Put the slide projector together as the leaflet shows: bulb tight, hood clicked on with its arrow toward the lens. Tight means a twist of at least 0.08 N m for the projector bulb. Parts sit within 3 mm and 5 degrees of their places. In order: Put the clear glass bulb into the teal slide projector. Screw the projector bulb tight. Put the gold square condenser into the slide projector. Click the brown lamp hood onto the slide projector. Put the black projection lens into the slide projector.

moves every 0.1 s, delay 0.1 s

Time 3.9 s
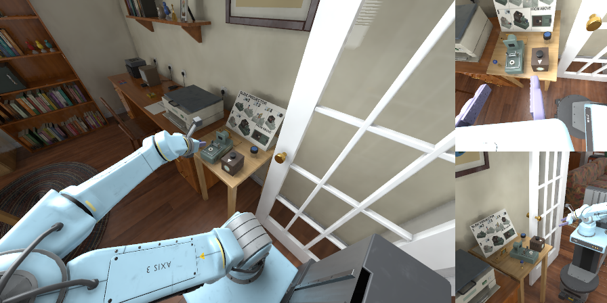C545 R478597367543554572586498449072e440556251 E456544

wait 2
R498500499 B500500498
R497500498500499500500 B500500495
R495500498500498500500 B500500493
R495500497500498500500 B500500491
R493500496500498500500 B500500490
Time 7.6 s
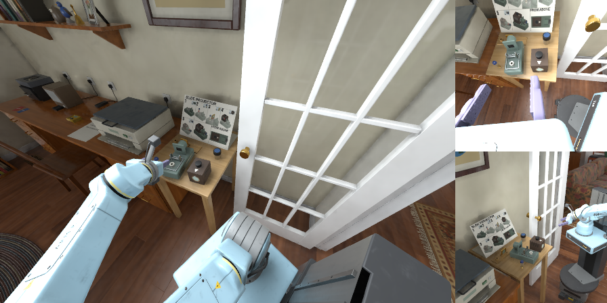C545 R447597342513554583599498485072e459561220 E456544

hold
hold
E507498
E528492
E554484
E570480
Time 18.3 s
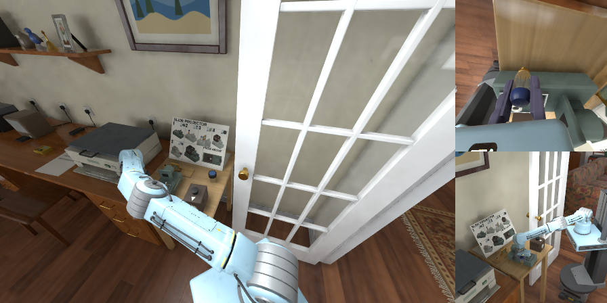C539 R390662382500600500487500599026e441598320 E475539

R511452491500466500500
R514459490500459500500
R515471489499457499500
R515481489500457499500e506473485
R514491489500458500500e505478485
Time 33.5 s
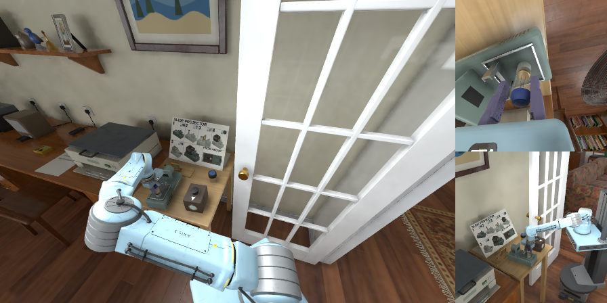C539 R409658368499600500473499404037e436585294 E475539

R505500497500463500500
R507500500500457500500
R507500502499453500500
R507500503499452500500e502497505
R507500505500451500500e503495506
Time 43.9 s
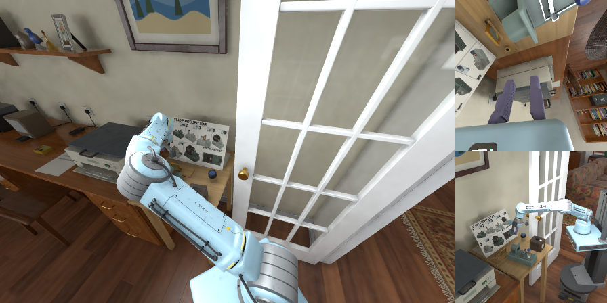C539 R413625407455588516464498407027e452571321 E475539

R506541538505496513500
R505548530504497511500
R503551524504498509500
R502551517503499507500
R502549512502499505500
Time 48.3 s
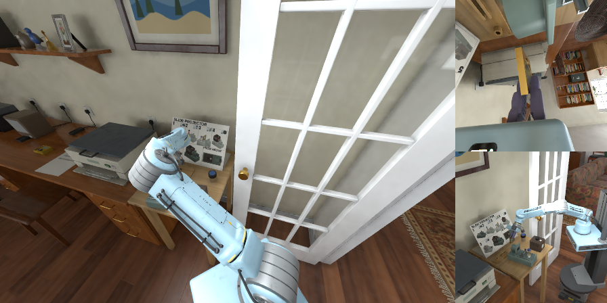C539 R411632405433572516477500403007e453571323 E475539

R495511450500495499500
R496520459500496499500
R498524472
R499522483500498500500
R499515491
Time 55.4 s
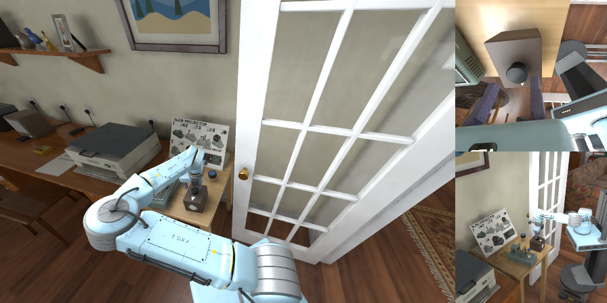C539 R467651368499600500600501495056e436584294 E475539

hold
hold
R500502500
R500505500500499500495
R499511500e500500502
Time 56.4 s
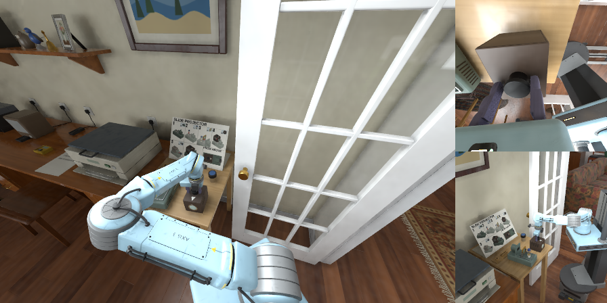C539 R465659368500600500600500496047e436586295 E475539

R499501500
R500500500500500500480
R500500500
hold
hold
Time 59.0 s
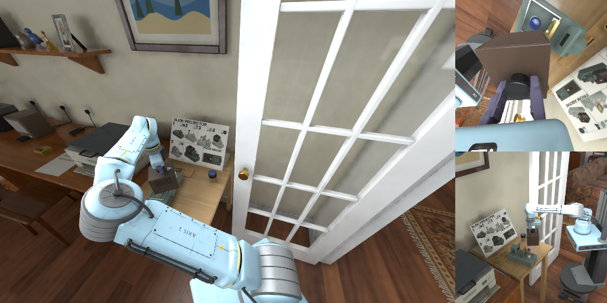C539 R422619374501600501436500577037e443570295 E475539

R470497505500453500500
R472499504500456500500
R475501503500460500500
R481503503500470501500
R487504501500481501500
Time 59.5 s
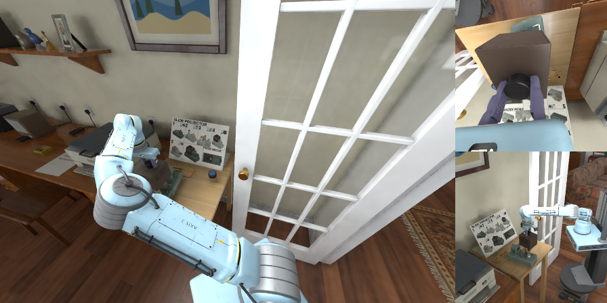C539 R409618376501600501401500515037e443573301 E475539

R493503501500490500500
R498502500500496500500
R500501500
hold
hold
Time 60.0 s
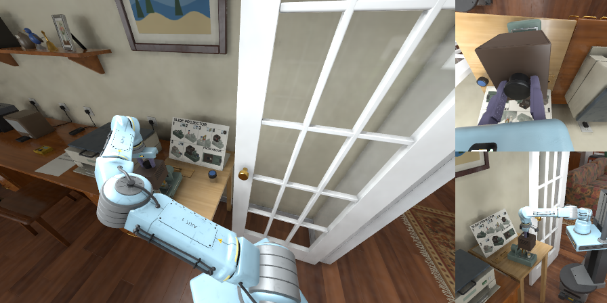C539 R406620376500600501400500502037e442575303 E475539

R501502499501500500500
R502506498502500501500
R503514496503500503500
R504522495504500504500
R504529495504500503500
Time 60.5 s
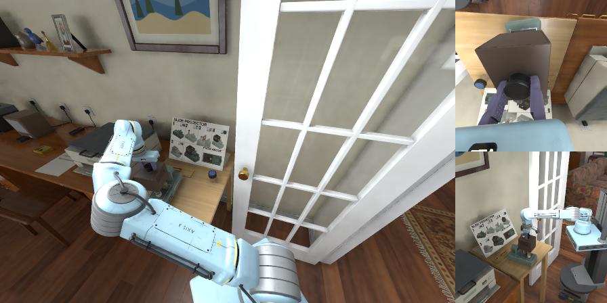C539 R407625375496600504400496501037e440576299 E475539

R502531497
R501527499501500500500
R501521500
R500512500
R500505500
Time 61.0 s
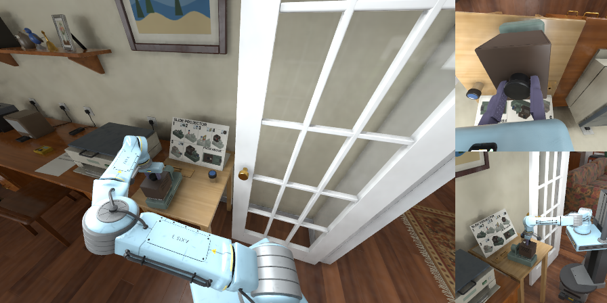C539 R408639374495600507400494501037e436584293 E475539

hold
R500500500
hold
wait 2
R501501500500499501500
R501503500500498501500
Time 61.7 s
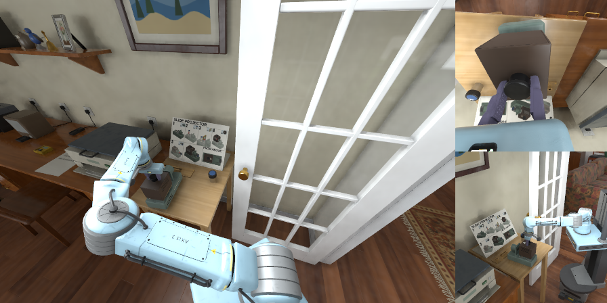C539 R408640374494600507400494501037e436585293 E475539

R500504500500498500500
R499504501
R499503502499500500500
R498501503
R498501504499500499500
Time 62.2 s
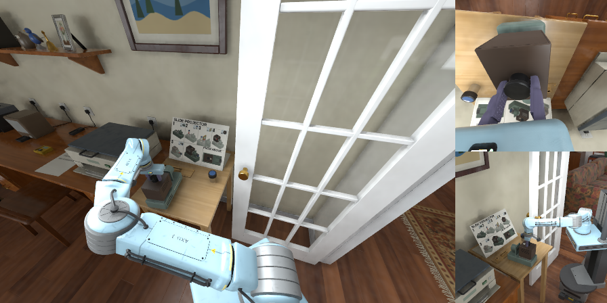C539 R407642375494600506400494499037e435586294 E475539

R497502503498500498500
R497502503497500497500
R497502503497499498500
R498502503497499499500
R498503502497500499500
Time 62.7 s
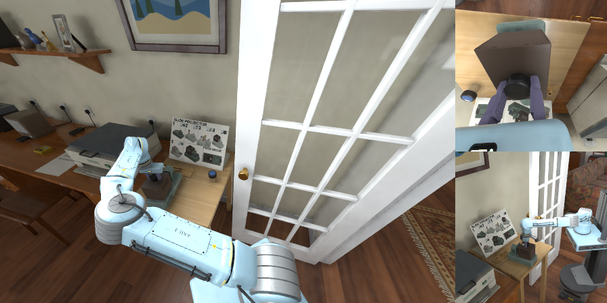C539 R406643377498600502400498499037e436587299 E475539

R499504501
R500505500
R500504499
R500505499
hold
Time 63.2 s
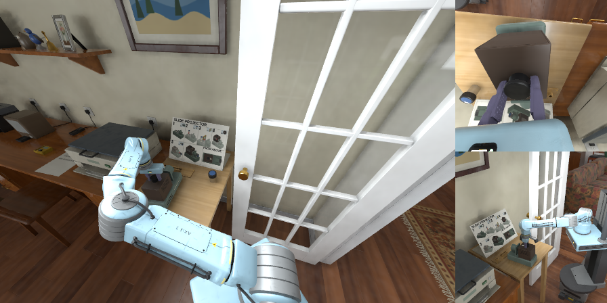C539 R406645377499600500400499499037e436588301 E475539

R500500501
hold
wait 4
R497500502500500500515
R494501502500500499511
hold
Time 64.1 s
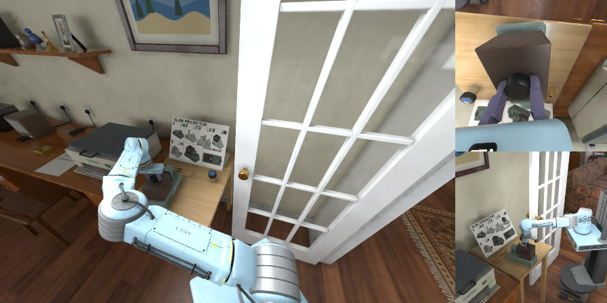C539 R405644377499600500400499499040e436589302 E475539

hold
R500500500
hold
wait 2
R500498500
R500495500
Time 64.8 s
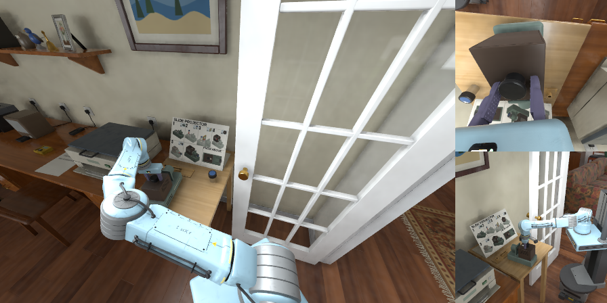C539 R404645377500600500400500499048e436589302 E475539

R500487500500500501500
R502481501500502502510
R506478502500506504500
R510479503501510508517
R516485505501517514500
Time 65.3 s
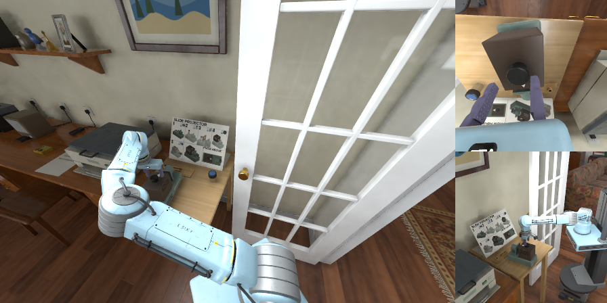C539 R406636378495600500400495505060e438584302 E475539

R522492507501523519505
R526497510502526523500
R527499510502527524500
R529500511502529524500
R530500512502529523500
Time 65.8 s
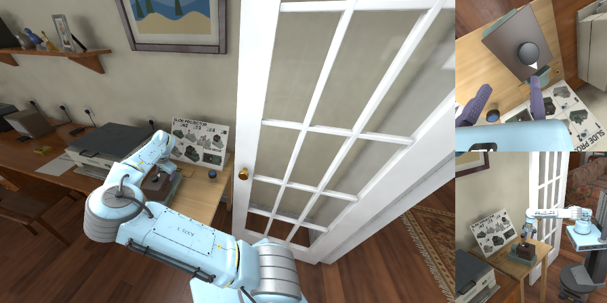C539 R420633383456588516427454551070e441572294 E475539

R529501511502528523500
R530501511502529524500
R531501512501529524500
R532502512501529524500
R532503513502528523500
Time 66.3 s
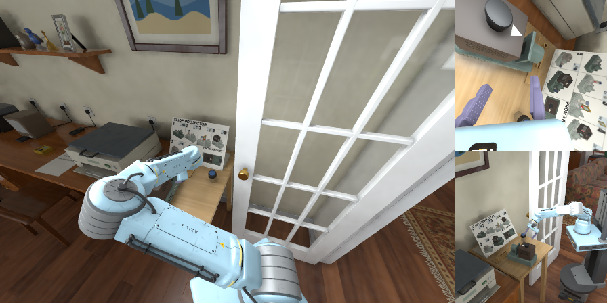C539 R437634390439563548489433573070e445567295 E475539

R532504512502528523500
R534505513502529524500
R535506512502529524500
R535508512502529524500
R535509512502529524500e496514512
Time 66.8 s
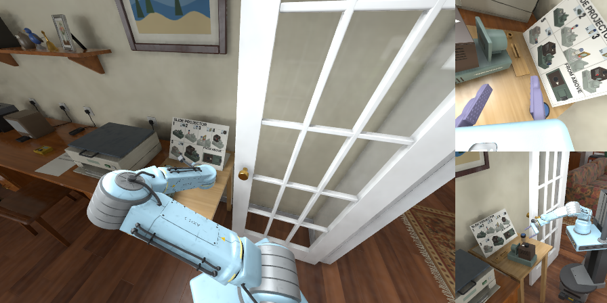C539 R456637396452535581556441559070e444570300 E475539

R535511511503529524500e495517512
R536514510503528523500e492521511
R536519510502528523500e491526511
R536523510502528523500e492528511
R534529508502527522500e492531512
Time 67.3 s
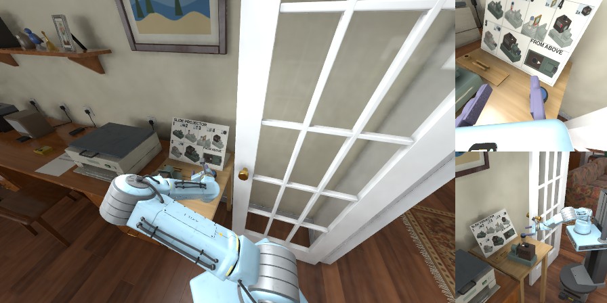C539 R475646402490518598596476514070e441582307 E475539

R530533507501523519500e493532513
R521531505501517514500e495528511
R514524503501511509500
R506515501500506505500
R502508501
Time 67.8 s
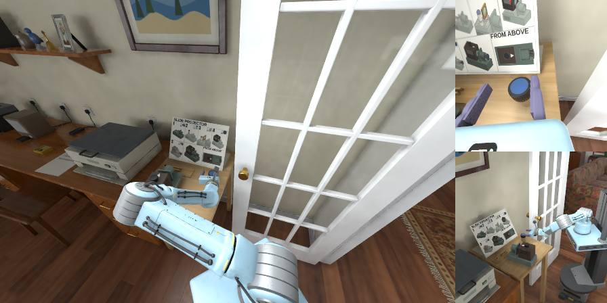C539 R486660404513517598599499487070e438593312 E475539

R500502500500500500500
R500500500
hold
hold
R500502502
R500505504500500500496
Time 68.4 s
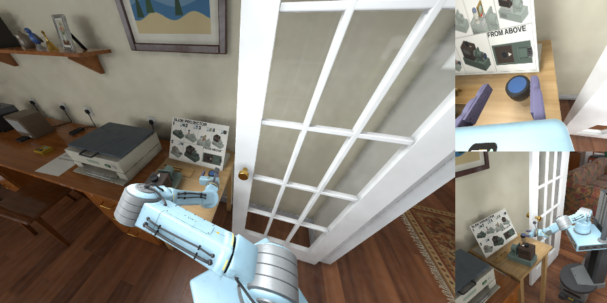C539 R486661405514517597599500486070e438596312 E475539

R500511508e501510508
R499516511500500500492e502515512
R498516512
R497513510
R498508506
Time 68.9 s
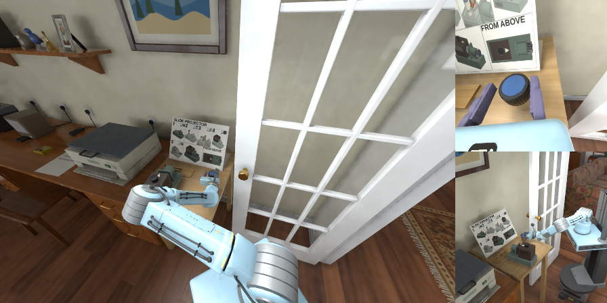C539 R486668409514517597599499486061e438602316 E475539

R499503503
hold
R500500500
R500500500500500500480
hold
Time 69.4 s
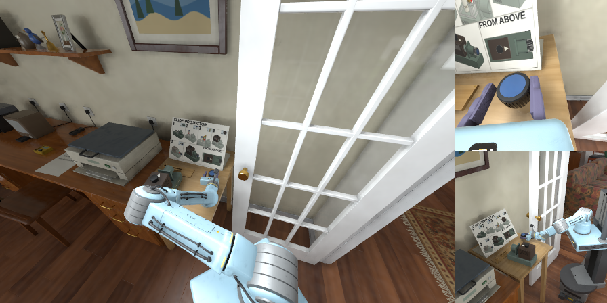C539 R485669411514517597599499486060e438604317 E475539

hold
hold
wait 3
R500500500500500500490
hold
hold
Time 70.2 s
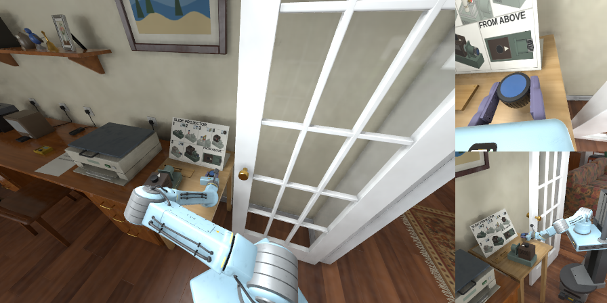C539 R485669411514517597599499486048e438604317 E475539

hold
hold
R500498500
R499494500
R496486501498499501500e504478500
R492478503495498503500
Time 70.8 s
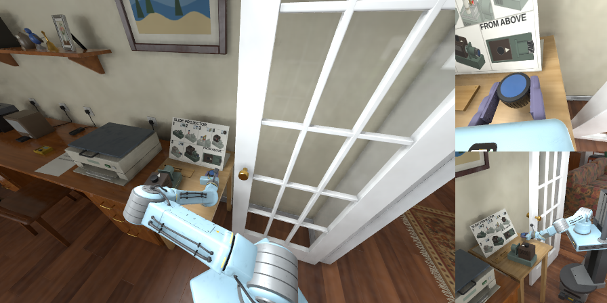C539 R484666411513519597599500487048e439600317 E475539

R483472508490496507500e513450499
R473470511485493511500e518443498
R467476512481492514500e532434508
R465483513479491514500e546433520
R469489512482492512500e546448523
